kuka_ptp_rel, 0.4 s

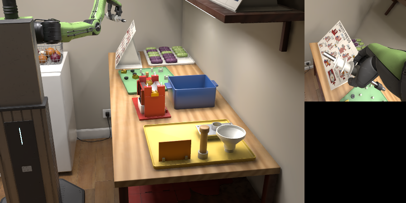R joints 76 35 64 -107 23, 612 -517 361, 6 8 -100, 60 -80 -2, 37, tips 15 21 124, 24 73 125, 6 73 125, -11 43 56. Torso joints 710. Base. Camera -1687 -389 763, 90 -15 -40, -17 -99 -1

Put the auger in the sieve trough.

PTP_REL {A1 0.03, A2 -0.05, A3 -0.13, A4 0.10, A5 0.01}
GRIP(22.3)
SET_base({forward -122.7, left 10.1, turn_left -9.77})
